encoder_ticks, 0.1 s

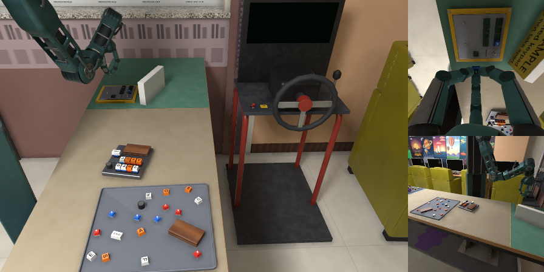R joints -34 21 101 42 -107 118, 379 285 944, 0 0 -100, 40 -92 0, 5, tips 0 -14 152, 12 7 152, -4 2 151. Torso joints 740. Base. Camera -61 -949 1495, 50 64 -58, 79 -62 1
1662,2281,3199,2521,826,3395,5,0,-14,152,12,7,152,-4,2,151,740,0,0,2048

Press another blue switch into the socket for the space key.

1662,2283,3202,2522,822,3399,0,0,-11,150,9,3,150,-2,0,149,721,0,0,2048
